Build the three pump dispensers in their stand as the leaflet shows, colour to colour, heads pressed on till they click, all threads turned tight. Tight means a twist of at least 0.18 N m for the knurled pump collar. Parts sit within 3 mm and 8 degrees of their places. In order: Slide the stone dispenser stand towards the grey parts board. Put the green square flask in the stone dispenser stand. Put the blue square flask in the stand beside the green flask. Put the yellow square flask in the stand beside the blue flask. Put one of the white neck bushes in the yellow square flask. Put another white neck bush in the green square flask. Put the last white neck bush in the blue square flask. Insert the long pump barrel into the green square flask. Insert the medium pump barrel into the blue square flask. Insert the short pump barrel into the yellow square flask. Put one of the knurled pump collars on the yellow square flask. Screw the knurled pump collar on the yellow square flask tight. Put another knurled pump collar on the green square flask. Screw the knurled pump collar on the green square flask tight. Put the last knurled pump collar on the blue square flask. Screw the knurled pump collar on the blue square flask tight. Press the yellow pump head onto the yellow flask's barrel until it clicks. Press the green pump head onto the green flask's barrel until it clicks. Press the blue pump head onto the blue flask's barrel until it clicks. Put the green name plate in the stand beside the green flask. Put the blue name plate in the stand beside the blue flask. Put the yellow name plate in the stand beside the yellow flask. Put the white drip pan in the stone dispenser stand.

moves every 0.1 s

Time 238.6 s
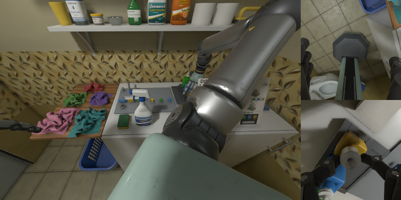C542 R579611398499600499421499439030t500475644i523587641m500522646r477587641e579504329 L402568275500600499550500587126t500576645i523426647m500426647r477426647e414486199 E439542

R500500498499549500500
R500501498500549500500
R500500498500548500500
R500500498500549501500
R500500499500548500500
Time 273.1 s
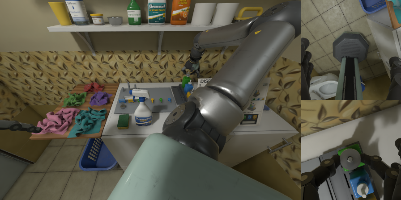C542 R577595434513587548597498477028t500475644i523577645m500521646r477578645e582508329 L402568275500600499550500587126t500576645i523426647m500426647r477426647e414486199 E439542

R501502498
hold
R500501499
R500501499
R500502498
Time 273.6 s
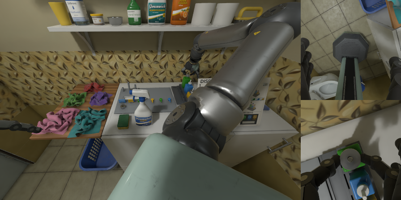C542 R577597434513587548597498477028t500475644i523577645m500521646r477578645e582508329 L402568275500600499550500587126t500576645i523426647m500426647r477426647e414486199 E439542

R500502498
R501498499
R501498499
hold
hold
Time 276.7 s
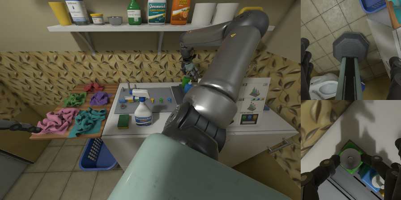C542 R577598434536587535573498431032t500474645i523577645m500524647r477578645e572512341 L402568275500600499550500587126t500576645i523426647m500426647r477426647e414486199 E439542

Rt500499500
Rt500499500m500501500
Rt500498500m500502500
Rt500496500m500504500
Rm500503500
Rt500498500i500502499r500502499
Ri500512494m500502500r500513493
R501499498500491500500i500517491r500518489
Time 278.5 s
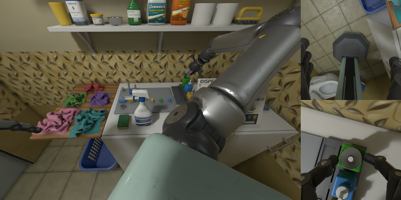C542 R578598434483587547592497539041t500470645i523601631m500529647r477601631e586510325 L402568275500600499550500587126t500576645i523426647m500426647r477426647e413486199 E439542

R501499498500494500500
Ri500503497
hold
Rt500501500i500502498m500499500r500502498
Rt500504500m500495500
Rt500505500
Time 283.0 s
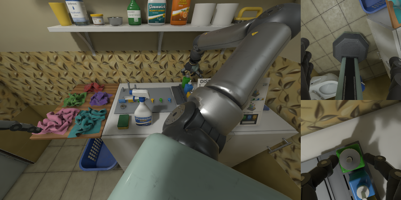C542 R578598434514587548597498476040t500470644i523601631m500528647r477601631e581509330 L402568275500600499550500587126t500576645i523426647m500426647r477426647e413486199 E439542

R503499499500465500500
R502499499500466501500r500501499e511506491
R502498499501469501500
R502499499501473500500
R502499499500483500500
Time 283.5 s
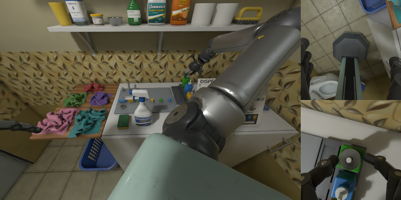C542 R578598434482587547592498539040t500470644i523601631m500528647r477602629e586510326 L402568275500600499550500587126t500576645i523426647m500426647r477426647e413486199 E439542

hold
hold
hold
Ri500502498m500499500
Rt500504500m500495500
hold
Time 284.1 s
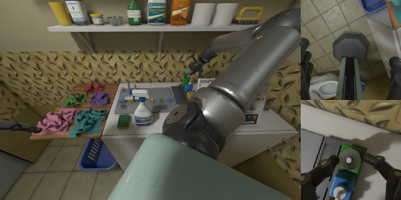C542 R578598434481587546591498541037t500472644i523600631m500526647r477602629e586511326 L402568275500600499550500587126t500576645i523426647m500426647r477426647e413486199 E439542

Rt500504500m500495500
Rt500504500m500495500
Rt500499500m500495500
Rt500501500i500502498m500496499r500500501
Rt500505499i500500499m500492497r500497503
Rt500509498i500496503m500488496r500494505
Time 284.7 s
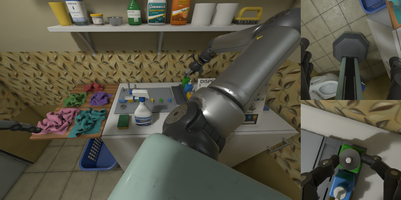C542 R578598434481587546591498541031t500473645i523600632m500522647r477603629e586511326 L402568275500600499550500587126t500576645i523426647m500426647r477426647e413486199 E439542

R500499498501508500500i500494505r500492507
R499500498501518500500t500510497i500495504m500488496r500493506
R499500498500527500500t500509498i500497502r500495504
R498499498500532499500i500497502r500496503
R498500499500535499500r500497502e491501512
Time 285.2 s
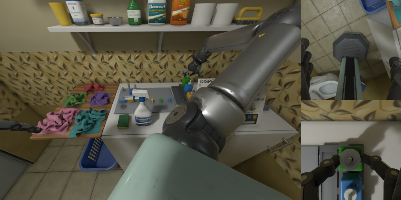C542 R578598434496587550599498510029t500475644i523591639m500521646r477592638e584509327 L402568275500600499550500587126t500576645i523426647m500426647r477426647e413486199 E439542

R498500499500535500500i500497502
R499499499500535500500
R499500500500535500500i500497502r500499501
R499500500500531500500
R499500499500527500500
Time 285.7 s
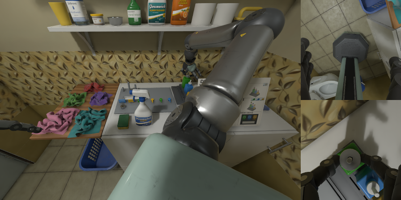C542 R578598434530586540582498443029t500475645i523587641m500521646r477589640e576511338 L402568275500600499550500587126t500576645i523426647m500426647r477426647e414486199 E439542

R500500498499517500500
hold
hold
hold
hold
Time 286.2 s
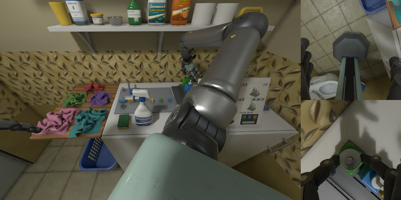C542 R578598434536587535573498431029t500475645i523587641m500521646r477587641e573513342 L402568275500600499550500587126t500576645i523426647m500426647r477426647e414486199 E439542

Rt500507498m500489497
Rt500503499m500495499
Rt500499500m500501500r500501500
hold
Rt500499500m500501500
Rt500499500m500501500
Rt500498500m500502500r500499501
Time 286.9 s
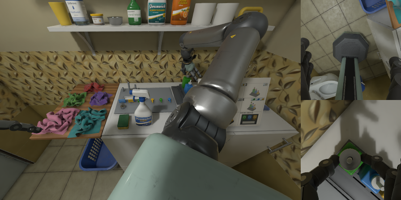C542 R578599434536587535573497431033t500473645i523587641m500523647r477587641e573513342 L402568275500600499550500587126t500576645i523426647m500426647r477426647e414486199 E439542

Rt500496500m500504500r500500501
Rm500503500
Rt500498500
Ri500505496m500502500r500505496
R501497499501492500500t500501500i500508494r500510493
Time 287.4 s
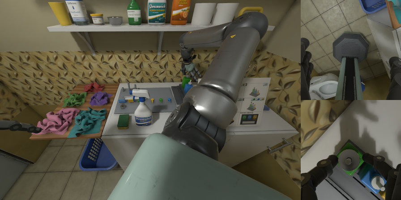C542 R578599434535587535574497433040t500469645i523589640m500527647r477587641e573513342 L402568275500600499550500587126t500576645i523426647m500426647r477426647e414486199 E439542

R501497499501481500500i500512491r500507495
R502496497500473500500i500511492r500512491
R502497497500467500500i500508494
R503498498501465500500i500504496e521499476
R503499498501465501500i500502498r500504496
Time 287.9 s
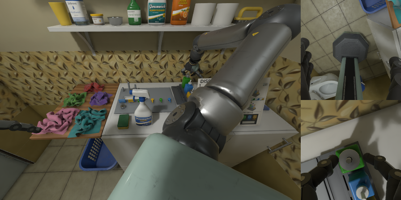C542 R578598434511586549598497483040t500470645i523600631m500528647r477600632e582509330 L402568275500600499550500587126t500576645i523426647m500426647r477426647e414486199 E439542

R502500498500465501500i500502498r500503497
R502499499500465500500i500503498r500503497
R502498500500469500500i500504496
R502498499501474500500i500502498
R502499499501483500500
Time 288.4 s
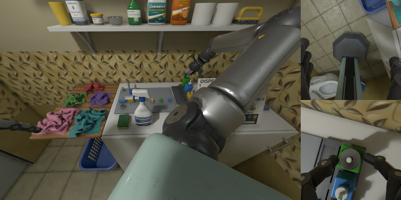C542 R578598434483586547592497539040t500470645i523602629m500528647r477600632e586510326 L402568275500600499550500587126t500576645i523426647m500426647r477426647e414486199 E439542

Rr500504496
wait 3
Rm500499500r500503497
Rt500504500m500495500
hold
Rt500505500m500495500r500503497
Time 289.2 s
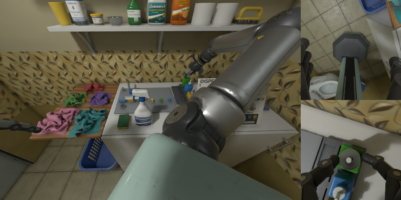C542 R578598434482586547591497541036t500472645i523603629m500526647r477600632e586510326 L402568275500600499550500587126t500576645i523426647m500426647r477426647e413486199 E439542

Rt500505500m500495500
Rt500501500m500498499
R500499498t500503499i500498502m500493498r500502498
Rt500506498i500494505m500488496r500499500
Rt500508498m500486496r500496503
R500499498499508501500i500494505r500495504
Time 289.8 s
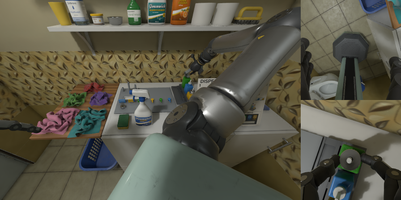C542 R578598434482586547591497541030t500474645i523598633m500522646r477595636e586510326 L402568275500600499550500587126t500576645i523426647m500426647r477426647e414486199 E439542

R499500498499518501500t500509498i500494505r500496503
R498501498500527500500i500494505r500498502e499501502
R498500498500532500500i500493505r500498501
R498500498500534500500
R499500499499535500500
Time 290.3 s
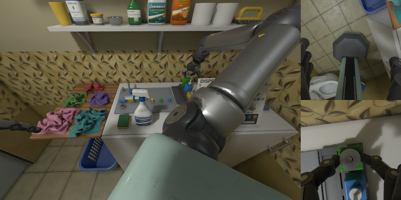C542 R578598434506587550600498491030t500475645i523589640m500522646r477587641e584509328 L402568275500600499550500587126t500576645i523426647m500426647r477426647e414486199 E439542

R499500499499535500500i500498501r500502499
R498501499500535500500
R498501499500532500500i500497502
R500500499500527500500
R501500499500516500500e490510517
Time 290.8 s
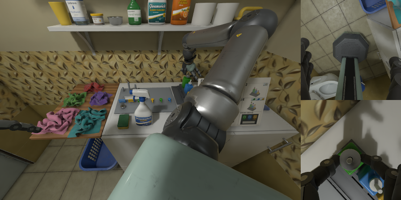C542 R578598434531587539579499439030t500475645i523587641m500522646r477588641e575512340 L402568275500600499550500587126t500576645i523426647m500426647r477426647e414486199 E439542

R501501498500506500500
Ri500501499
R501500498
hold
Rt500508498i500499501m500489497
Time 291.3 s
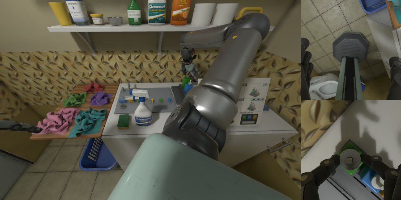C542 R578599434535587536573499431030t500475645i523586641m500522646r477588640e574513341 L402568275500600499550500587126t500576645i523426647m500426647r477426647e414486199 E439542

Rt500503499i500499501m500495499
Rt500499500m500501500
hold
Rt500499500m500501500
Rt500499500m500501500
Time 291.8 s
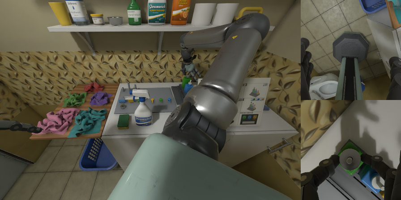C542 R578599434535587535573498431033t500473645i523586642m500524647r477588640e574513341 L402568275500600499550500587126t500576645i523426647m500426647r477426647e414486199 E439542

Rt500498500m500502500
Rt500496500m500504500
Rm500503500
hold
R501499498500499500500t500499500i500503498m500502500r500503498
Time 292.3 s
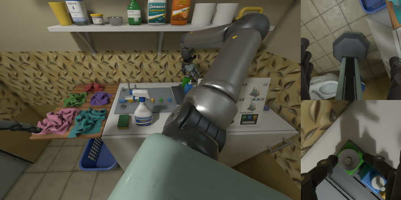C542 R578599434535587535573498432040t500469645i523586642m500527647r477589640e574513341 L402568275500600499550500587126t500576645i523426647m500426647r477426647e414486199 E439542

R501498498500492500500t500501500i500506496r500506495
R501496498500482500500t500501500i500513490r500509493
R501496498500473500500r500507495
R502498498500467500500i500510492r500507495
R502499498501465500500i500506495r500504497
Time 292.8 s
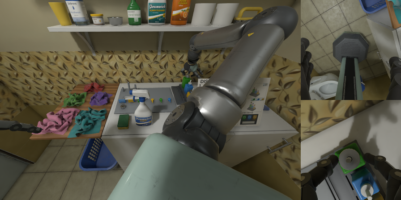C542 R578598434517587547595498470041t500470645i523599632m500529647r477596635e580510333 L402568275500600499550500587126t500576645i523426647m500426647r477426647e413486199 E439542

R502499498501465501500i500504497r500504496
R502499499500465501500i500502498r500504496e514504486
R503498499500465500500
R502498499500469500500r500503498
R502499499500474500500i500502498
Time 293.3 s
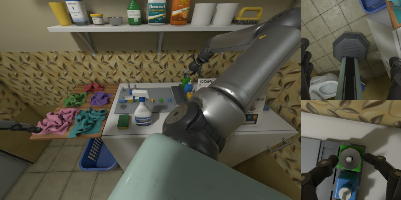C542 R578598434486587547595498532041t500470645i523599632m500529647r477597634e586510326 L402568275500600499550500587126t500576645i523426647m500426647r477426647e413486199 E439542

R501499499501483500500i500502498r500504497
Rr500505496
R501498498500499501500
hold
Ri500503498
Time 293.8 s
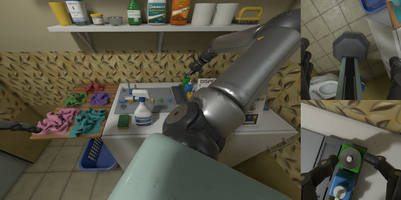C542 R578598434480587546591499542041t500470645i523598633m500529647r477602629e586511326 L402568275500600499550500587126t500576645i523426647m500426647r477426647e413486199 E439542

Rt500501500i500505496m500499500
Rt500505500m500495500
hold
Rt500505500m500495500
Rt500505500m500495500
Rt500501500m500498500
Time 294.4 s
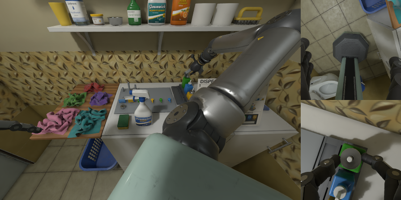C542 R578598434480587546591499541032t500474645i523601630m500524647r477603629e586511326 L402568275500600499550500587126t500576645i523426647m500426647r477426647e413486199 E439542

Rt500504499i500500499m500493498r500498501
Rt500507498i500497502m500488496r500495504
R500499499500501500500t500509497i500494505m500486495r500494505
R500500499500509499500i500494505r500494505
R499501498500519499500t500510497i500495503m500486496r500494505
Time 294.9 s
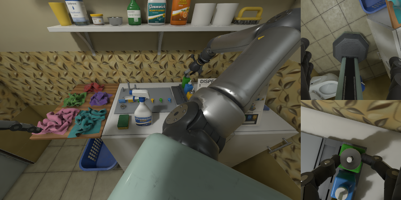C542 R578599434486587547595498533030t500475645i523593637m500522646r477596635e586511326 L402568275500600499550500587126t500576645i523426647m500426647r477426647e413486199 E439542

R499501497500527499500i500496502r500493505
R498501498500533500500t500509498i500497502r500493504
R498501499500535500500i500493504r500493504
R498501500500535500500r500493504
R498501500500535500500i500495503r500493504
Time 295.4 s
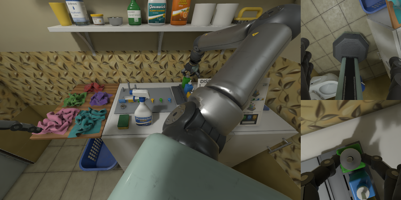C542 R578599434516587547596498471030t500475645i523584642m500522646r477586641e582509330 L402568275500600499550500587126t500576645i523426647m500426647r477426647e414486200 E439542

R499501500500535500500i500496502m500487496r500493504
R499501500499532500500r500494503
R500501500499528500500
R500501499500517500500i500498501r500497501
hold
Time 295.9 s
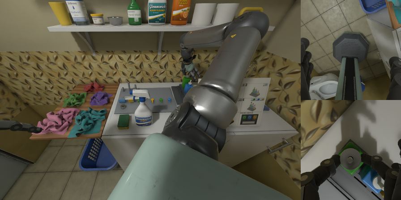C542 R577599434535587535573498431030t500475645i523581644m500522646r477578645e573512341 L402568275500600499550500587126t500576645i523426647m500426647r477426647e414486199 E439542

R502501498499501500500
hold
hold
R500499499500500500500
hold
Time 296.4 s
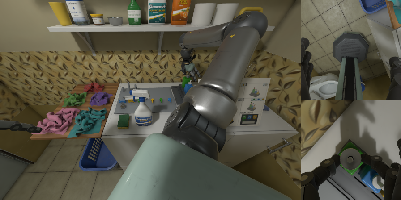C542 R577599434536587535572498431030t500475645i523580644m500522646r477577645e573512342 L402568275500600499550500587126t500576645i523426647m500426647r477426647e414486199 E439542

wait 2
Ri500499500
Rt500504499m500494499
Rt500499500i500501500m500500501
Ri500501500m500501500
Rt500499500
Rt500499500m500501499
Rt500498500
Rt500496500m500504500
Rt500496500
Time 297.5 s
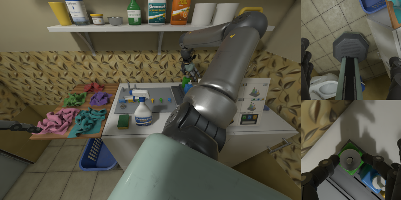C542 R577599434536587535572498431036t500472645i523581644m500525646r477577645e572512342 L402568275500600499550500587126t500576645i523426647m500426647r477426647e414486199 E439542

hold
Rt500499500i500508495r500509495
R501499498500493500500i500512492r500517491
R501499498500483500500i500514492r500517490
R503498497500475500500i500513491r500513491
R503498497500468500500i500510493r500510493
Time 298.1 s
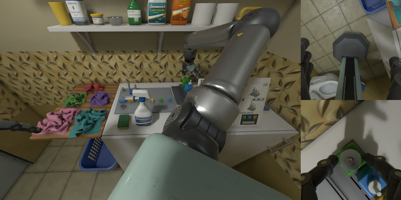C542 R578599434529587540583497444041t500470645i523593637m500528647r477593636e577510336 L402568275500600499550500587126t500576645i523426647m500426647r477426647e414486199 E439542

R503498498501466500500i500507494r500507494
R503499498501465500500i500504496
R502499498500465500500
R503499499500465501500i500504496r500502499e512506490
R503498500500468501500i500504496
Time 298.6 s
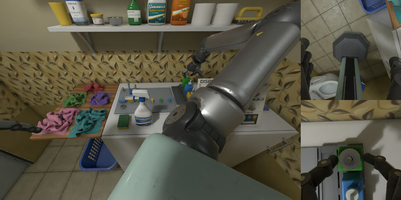C542 R578599434500587549600497506041t500470645i523598633m500528647r477602630e584509326 L402568275500600499550500587126t500576645i523426647m500426647r477426647e413486199 E439542

R502499500501472500500
R501499499501481500500
R501498498500492500500
R500498498500498500500i500504496
hold
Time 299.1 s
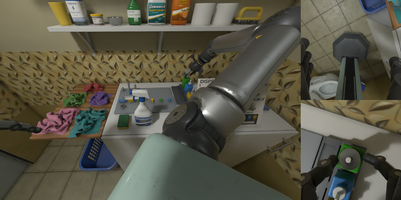C542 R578599434482587546591497541041t500470645i523598633m500528647r477603629e585510326 L402568275500600499550500587126t500576645i523426647m500426647r477426647e413486199 E439542

hold
Rt500504500m500496500
R501499499t500505500m500495500
Rt500505500m500495500
Rt500505500m500495500
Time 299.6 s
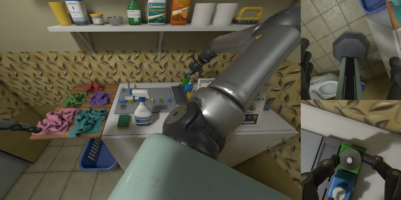C542 R578599434482587546591497541032t500474645i523598633m500524647r477603629e585510326 L402568275500600499550500587126t500576645i523426647m500426647r477426647e413486199 E439542

Rt500505500m500495500
Rt500502499m500497499
Rt500504498i500503497m500492497r500498502
Rt500508497i500499500m500487495r500495505
R500499498500507501500i500496503m500487496r500493506
R499499498500517501500t500509497i500496503r500493506
R499500498500526500500t500509498i500497502r500494505
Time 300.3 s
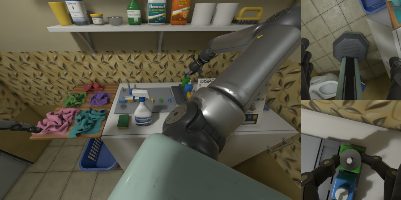C542 R578599434485587547594498534029t500475645i523592638m500522646r477598634e585509326 L402568275500600499550501587126t500576645i523426647m500426647r477426647e413486199 E439542

R498500498500531500500i500498501r500494505e497499504
R498499498500534500500r500494504
R498500499500535500500
R498500499500535500500i500503498r500497502
R498500499500535500500r500496502
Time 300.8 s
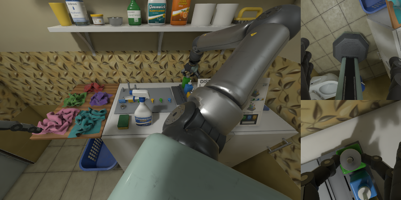C542 R578599434518587547594498467029t500475645i523585643m500522646r477589640e581509332 L402569275500600499550500587126t500576645i523426647m500426647r477426647e413486199 E439542

R499499499500532500500
R499499499500528500500
R500500499500519500500r500496502
R501500498500508500500r500495502
hold
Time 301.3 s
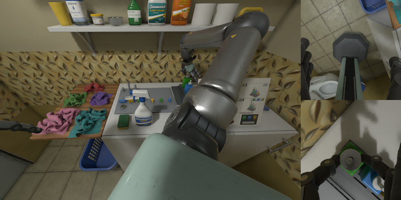C542 R578599434535586536573499431029t500475645i523585642m500522646r477583643e573512341 L402569275500600499550500587126t500576645i523426647m500426647r477426647e414486199 E439542

Rr500496502
hold
Rt500508498i500504497r500497501
Rt500504499i500502499m500494499r500499500
Rt500499500i500501500m500500501r500502499
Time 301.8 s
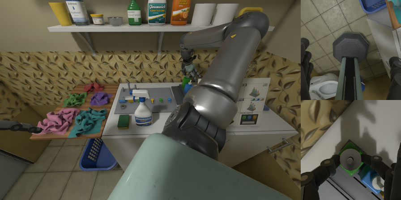C542 R578599434536586536573498431030t500475645i523585642m500522646r477578645e573512341 L402568275500600499550500587126t500576645i523426647m500426647r477426647e414486199 E439542

Rm500501500
Rt500499500
Rt500499500i500499500m500501499
R500499499500500500500t500498500i500501499m500502500r500503499
Rt500496500i500501500m500505500
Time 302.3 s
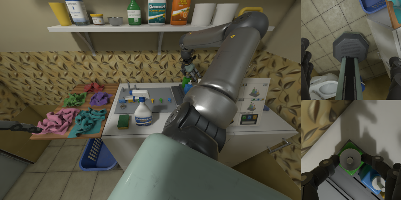C542 R578600434536587535573498431034t500473645i523585642m500525646r477582643e573512341 L402568275500600499550500587126t500576645i523426647m500426647r477426647e413486199 E439542

Rt500496500i500500501m500504500r500502499
Rt500498500
Ri500502499r500501499
R501497499500493500500i500510493r500510494
R501496498500483500500i500509494r500513491
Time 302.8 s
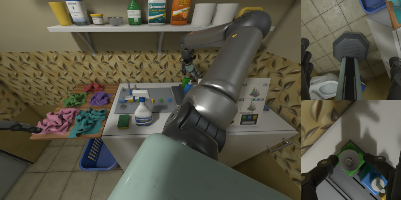C542 R578599434533587538578498437040t500470645i523590639m500528646r477588640e574512340 L402568275500600499550501587126t500576645i523426647m500426647r477426647e414486199 E439542

R502497497500475500500i500511492r500513491e518495479
R502498497500469500500i500506495r500511492
R502498498501466500500i500504496r500507495
R502498499501465500500i500506495r500504497
R502499499500465501500i500506495
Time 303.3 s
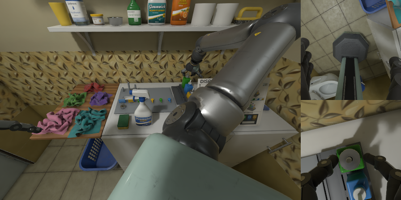C542 R578599434509586549599497486041t500470645i523598633m500528646r477602630e583509329 L402568275500600499550500587126t500576645i523426647m500426647r477426647e413486199 E439542

R503499499500465501500r500501499
R503499499501467500500
R502499499501472500500i500501499e505508501
R501499499500481500500i500502498r500502498
hold
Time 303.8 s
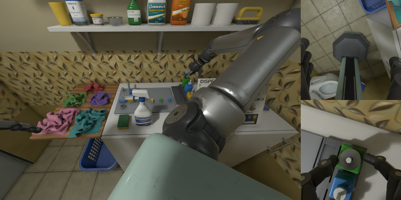C542 R578599434481587546591498541041t500470645i523601631m500528646r477601631e586511326 L402568275500600499550500587126t500576645i523426647m500426647r477426647e413486199 E439542

hold
hold
R501498498
hold
Rt500502500i500502498m500498500r500502498
Rt500505500m500495500
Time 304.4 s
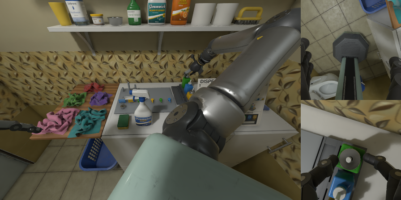C542 R578599434481587546591498541039t500471645i523601631m500527646r477601631e586511326 L402568275500600499550500587126t500576645i523426647m500426647r477426647e413486199 E439542

hold
Rt500505500m500496500r500502498
Rt500505500m500496500
Rt500501500m500499500
Rt500503499i500501499m500494498r500501499
Rt500506498i500498501m500489497r500499501
R500499499500502500500t500508497i500495504m500487496r500495504
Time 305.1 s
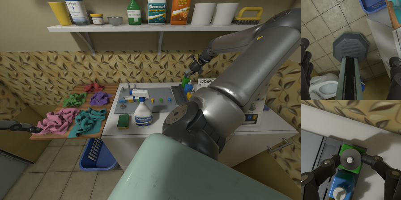C542 R578599434482587546592498540030t500475645i523597634m500523646r477599633e586511326 L402568275500600499550500587126t500576645i523426647m500426647r477426647e413486199 E439542

R500499499500511500500i500494505r500493505
R499500498500521500500t500509497i500495504m500487496r500493505
R498500498500528500500i500497502r500493505
R498500498500533500500t500508498i500497502r500493504
R498500499500535500500r500493504
